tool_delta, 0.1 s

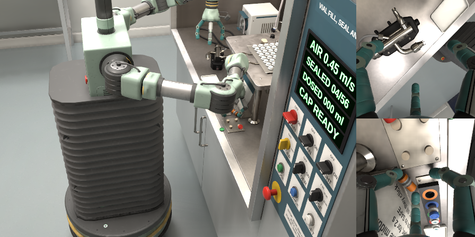R 244 1073 1409, 1 100 -1, -85 1 52, 55, tips 0 -34 146, 31 18 146, -31 18 146. L 168 947 1833, -2 97 -24, -7 -24 -97, 121, tips 0 68 147, 59 -34 147, -59 -34 147. Base. Camera 1093, 1 62 78, 100 -1 0

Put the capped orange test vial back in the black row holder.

R498499502499500499502t500498501i500500500m500500501 L501499501500500500500t500500499i500501500m500500500 B500500500
